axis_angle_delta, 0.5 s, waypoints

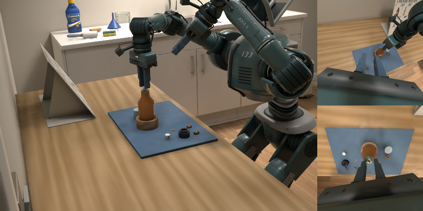R 520 16 175, 1 0 -100, 26 -97 0, 23. L 456 181 329, 60 -35 -72, -49 -87 2, 23. Base. Camera 913 1302 613, -30 -88 -36, -94 35 -6

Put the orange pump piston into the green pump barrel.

right position: -2.5 -6.6 -1.5; rotation: 0.86 -0.48 0.16 0.1; gripper: 2.5
left position: 0.0 0.0 0.0
base: 0.0 0.0 0.0
